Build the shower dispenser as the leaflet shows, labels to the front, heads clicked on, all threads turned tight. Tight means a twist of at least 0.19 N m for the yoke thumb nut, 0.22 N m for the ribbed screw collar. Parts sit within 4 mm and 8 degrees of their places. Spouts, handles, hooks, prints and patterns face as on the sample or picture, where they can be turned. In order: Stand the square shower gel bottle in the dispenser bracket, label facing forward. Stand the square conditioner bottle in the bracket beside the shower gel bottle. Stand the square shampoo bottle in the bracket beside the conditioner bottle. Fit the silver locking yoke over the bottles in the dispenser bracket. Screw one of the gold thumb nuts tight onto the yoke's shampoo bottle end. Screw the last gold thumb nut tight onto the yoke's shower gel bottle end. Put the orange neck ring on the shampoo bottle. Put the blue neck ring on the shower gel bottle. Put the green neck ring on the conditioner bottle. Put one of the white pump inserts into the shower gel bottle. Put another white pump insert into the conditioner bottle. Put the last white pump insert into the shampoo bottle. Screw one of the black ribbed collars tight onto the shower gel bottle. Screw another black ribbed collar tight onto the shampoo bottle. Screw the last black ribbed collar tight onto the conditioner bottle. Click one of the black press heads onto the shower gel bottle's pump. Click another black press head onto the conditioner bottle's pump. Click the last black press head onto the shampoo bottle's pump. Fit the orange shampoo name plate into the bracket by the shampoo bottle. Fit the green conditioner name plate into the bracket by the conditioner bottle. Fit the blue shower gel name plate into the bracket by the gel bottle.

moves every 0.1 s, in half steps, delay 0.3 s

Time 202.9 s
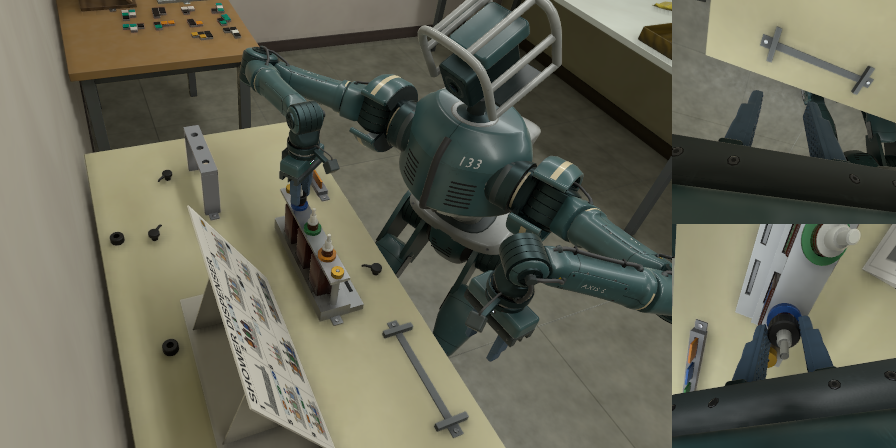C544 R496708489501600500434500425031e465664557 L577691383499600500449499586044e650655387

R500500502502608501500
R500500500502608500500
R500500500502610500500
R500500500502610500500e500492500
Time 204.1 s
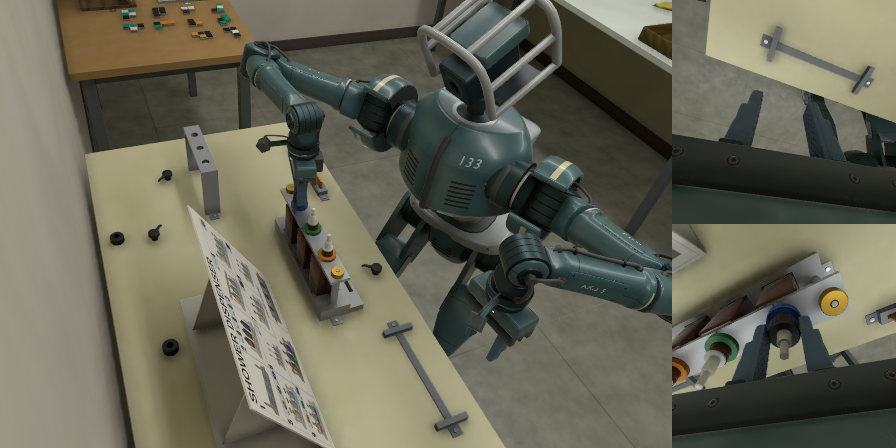C544 R497708489500600500501500600031e466661557 L577691383499600500449499586044e650655387

R500500500500564500500
hold
R500500500500504500500
hold
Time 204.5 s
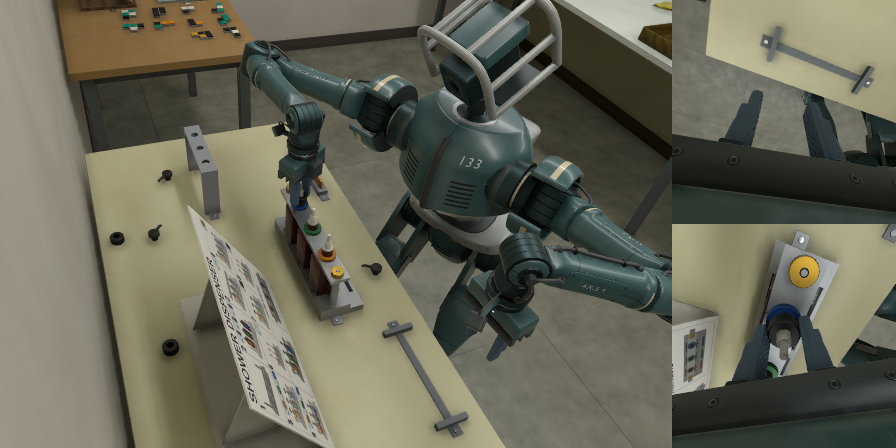C544 R496709489500600501568499573031e466659558 L576691383499600500449499586044e650654387

hold
R500500500500500500510
R500500500500500500508
hold
hold
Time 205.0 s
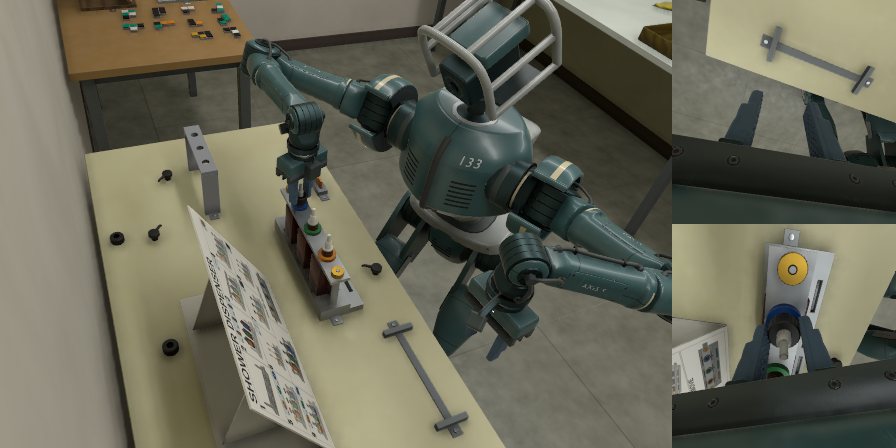C544 R497709489500600501571499570031e466659558 L576691383499600500449499586044e650654387

R500500500500492500500
R500500500500454500500
R500500500500414500500
R500500500500396500500
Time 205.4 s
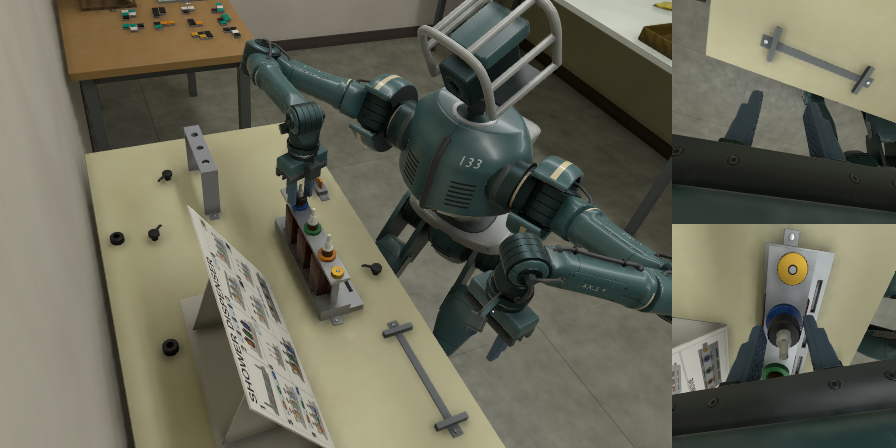C544 R497709489500600501571499570039e466659558 L576691383499600500449499586044e650655387

R500500500500392500500
R500500500500392500500e500500500
R500500500500390500500
R500498500500390500500
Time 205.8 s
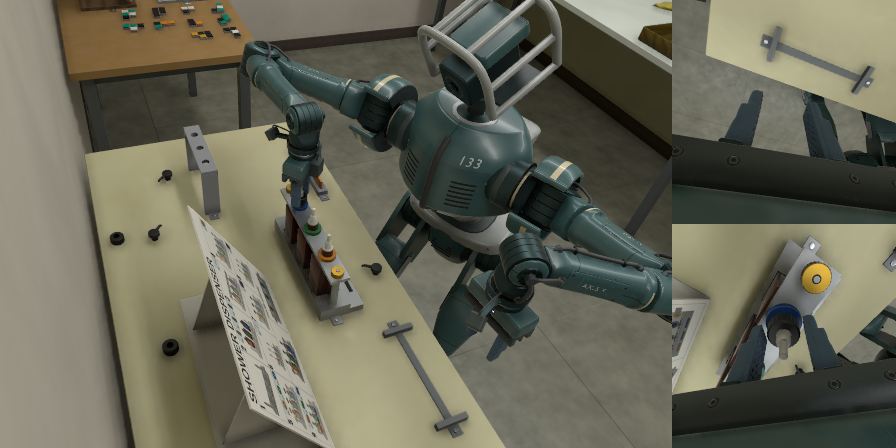C544 R497709489500600501507499600039e466661557 L577691383499600500449499586044e650655387

R500500500500390500500
R500500500500392500500
R500500500500390500500e501500496
R500500500500392500500
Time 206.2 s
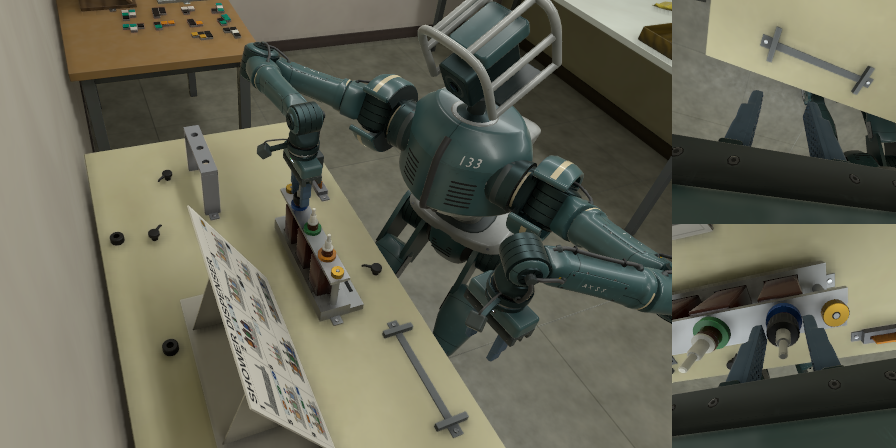C544 R497708489500600501440500580039e466662557 L577691383499600500449499586044e650654387

R500500498500392500500
R500500500500392500500
R500500500500392500500
R500500500500390500500e500498502
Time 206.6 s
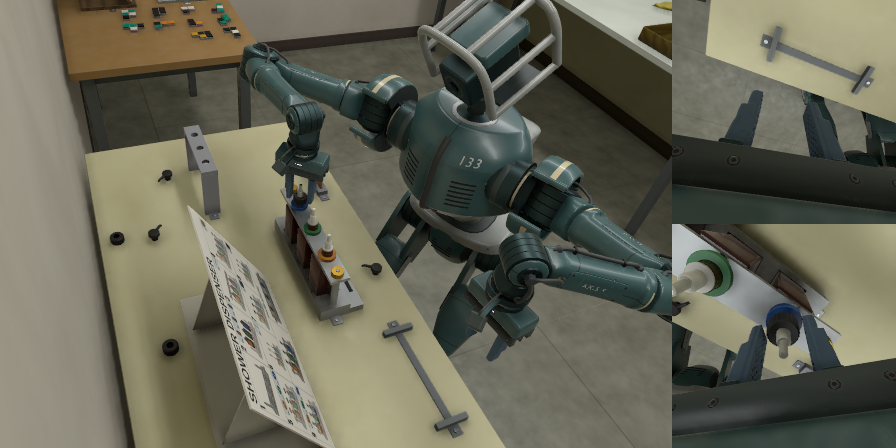C544 R497708489500600501400500501039e465663556 L577691383499600500449499586044e650654387

R500500500500390500500
R500498500500392500500
R500500500500392500500
R500500500500392500500
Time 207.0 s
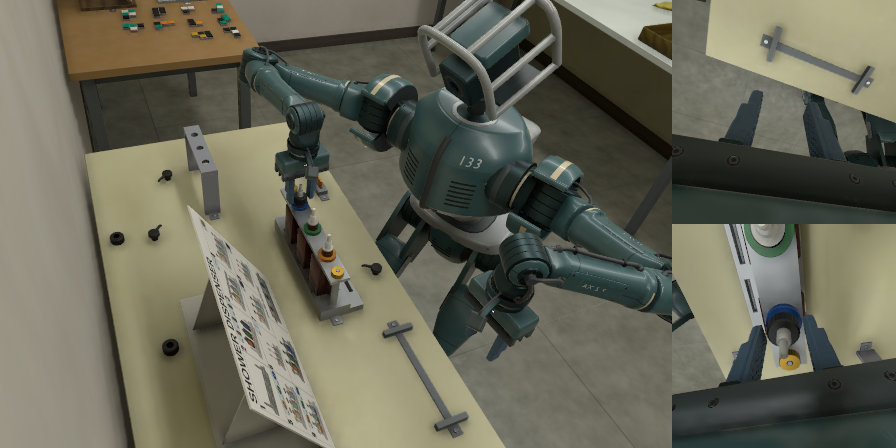C544 R496708489500600500423500436039e465663556 L576691383499600500449499586044e650654387

R500500500500390500500
R500500500500390500500e500502500
R500500500500392500500
R500500500500392500500
